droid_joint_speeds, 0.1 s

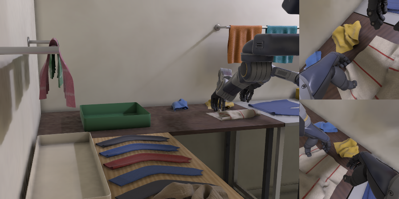R joints 19 68 -48 44 66 -63 -5, 701 -125 72, -10 29 -95, 94 34 0, 26, tips 15 26 125, 21 67 125, 4 67 125, -13 68 122, -28 70 109. L joints -7 67 -30 32 21 -71 16, 690 42 23, -20 3 -98, -97 12 20, 61, tips 15 -9 124, 21 -86 126, 4 -84 126, -12 -85 122, -27 -86 109. Torso joints 475. Base. Camera -1116 980 468, 95 -25 -19, -26 -97 0

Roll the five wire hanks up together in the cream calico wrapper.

[0.00, 0.00, 0.00, 0.00, 0.00, 0.00, 0.00, 0.72, 0.000, 0.000, 0.000, 0.000, 0.000, 0.000, 0.000, 0.000, 0.000, 0.000, 0.000, 0.000, 0.000, 0.000, 0.000, 0.02, -0.03, 0.00, 0.07, -0.01, -0.03, 0.01, 0.38, 0.000, 0.000, 0.000, 0.009, 0.008, -0.011, 0.000, 0.000, 0.000, 0.000, 0.000, 0.000, 0.000, 0.000, 0.000, 0.000, 0.000, 0.000, 0.00]
